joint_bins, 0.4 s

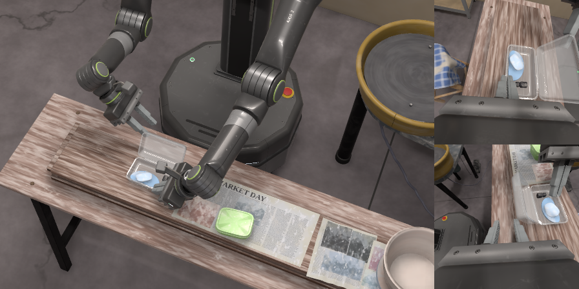R joints 22 0 91 47 -102 -70, 513 -53 113, 0 71 -71, 100 -1 0, 31. L joints 55 4 31 48 -83 -85, 661 44 84, -6 -64 -76, -100 0 8, 2. Torso joints 580. Camera 1411 480 1679, -50 -18 -85, -39 92 3

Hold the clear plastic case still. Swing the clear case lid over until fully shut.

145 132 117 133 128 134 72 128 128 128 128 128 128 1 128
